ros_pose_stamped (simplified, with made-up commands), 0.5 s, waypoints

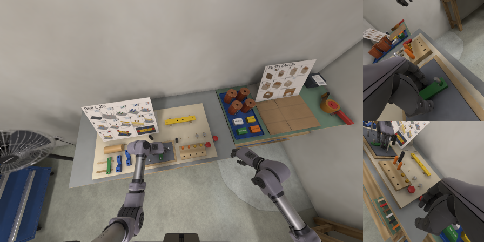R 310 -320 188, 0 0 -100, 82 57 0, 22, tips 15 29 124, 22 66 126, 5 65 125, -11 40 66, -27 38 60. L 365 149 50, -1 -1 -100, -18 98 -1, 36, tips 15 -21 124, 23 -72 125, 5 -72 125, -11 -40 63, -27 -39 57. Base. Head 0 66. Camera 220 0 928, 41 0 -91, 0 -100 0
right_pose: {position: {x: 0.3099, y: -0.3195, z: 0.1875}, orientation: {x: -0.462, y: -0.887, z: 0.001, w: 0.000}}
right_gripper: {position: 0.0218}
right_thumb: {thumb_x: 0.0149, thumb_y: 0.0287, thumb_z: 0.1241}
right_index: {index_x: 0.0221, index_y: 0.0659, index_z: 0.1255}
right_middle: {middle_x: 0.0050, middle_y: 0.0651, middle_z: 0.1253}
right_ring: {ring_x: -0.0113, ring_y: 0.0403, ring_z: 0.0661}
right_little: {little_x: -0.0271, little_y: 0.0377, little_z: 0.0595}
left_pose: {position: {x: 0.3653, y: 0.1490, z: 0.0497}, orientation: {x: 0.091, y: -0.996, z: 0.006, w: 0.006}}
left_gripper: {position: 0.0360}
left_thumb: {thumb_x: 0.0149, thumb_y: -0.0209, thumb_z: 0.1244}
left_index: {index_x: 0.0227, index_y: -0.0719, index_z: 0.1252}
left_middle: {middle_x: 0.0050, middle_y: -0.0719, middle_z: 0.1249}
left_ring: {ring_x: -0.0113, ring_y: -0.0395, ring_z: 0.0631}
left_little: {little_x: -0.0273, little_y: -0.0386, little_z: 0.0566}
base: {forward: 0.0000, left: 0.0000, turn_left: 0.000}
head: {pan: 0.000, tilt: 1.149}

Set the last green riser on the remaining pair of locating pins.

right_gripper: {position: 0.0214}
right_thumb: {thumb_x: 0.0150, thumb_y: 0.0294, thumb_z: 0.1241}
right_index: {index_x: 0.0226, index_y: 0.0667, index_z: 0.1253}
right_middle: {middle_x: 0.0050, middle_y: 0.0650, middle_z: 0.1251}
right_ring: {ring_x: -0.0114, ring_y: 0.0403, ring_z: 0.0658}
right_little: {little_x: -0.0273, little_y: 0.0375, little_z: 0.0589}
left_pose: {position: {x: 0.3749, y: 0.2031, z: 0.0974}, orientation: {x: 0.091, y: -0.996, z: 0.006, w: 0.006}}
left_gripper: {position: 0.0365}
left_thumb: {thumb_x: 0.0150, thumb_y: -0.0202, thumb_z: 0.1244}
left_index: {index_x: 0.0231, index_y: -0.0715, index_z: 0.1252}
left_middle: {middle_x: 0.0050, middle_y: -0.0720, middle_z: 0.1248}
left_ring: {ring_x: -0.0114, ring_y: -0.0400, ring_z: 0.0658}
left_little: {little_x: -0.0274, little_y: -0.0378, little_z: 0.0597}
base: {forward: -0.0001, left: 0.0002, turn_left: 0.000}
